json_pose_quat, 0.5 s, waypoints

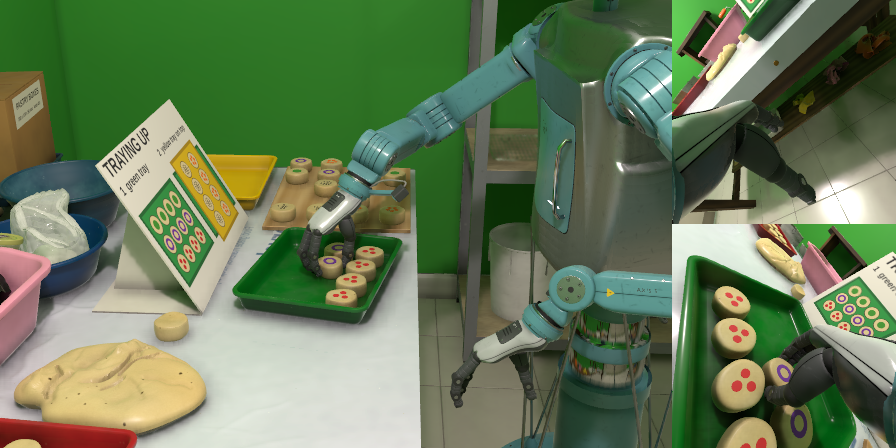R 527 -26 803, 0 0 -100, 90 43 0, 40, tips 15 18 124, 21 73 126, 4 73 126. L 275 240 695, 0 0 -100, -100 0 0, 96, tips 15 12 123, 21 -106 124, 4 -106 125. Base. Camera 560 1309 1449, -3 -92 -39, -100 4 -1
{"right": {"position": [0.527, -0.026, 0.803], "rotation": [0.001, 0.532, 0.847, -0.001], "gripper": 0.040, "thumb": [0.015, 0.018, 0.124], "index": [0.021, 0.073, 0.126], "middle": [0.004, 0.073, 0.126]}, "left": {"position": [0.275, 0.240, 0.695], "rotation": [0.000, -0.707, 0.707, 0.000], "gripper": 0.096, "thumb": [0.015, 0.012, 0.123], "index": [0.021, -0.106, 0.124], "middle": [0.004, -0.106, 0.125]}, "base": [0.000, 0.000, 0.000]}

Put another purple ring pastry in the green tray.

{"right": {"gripper": 0.042, "thumb": [0.015, 0.017, 0.124], "index": [0.021, 0.075, 0.126], "middle": [0.004, 0.075, 0.126]}}
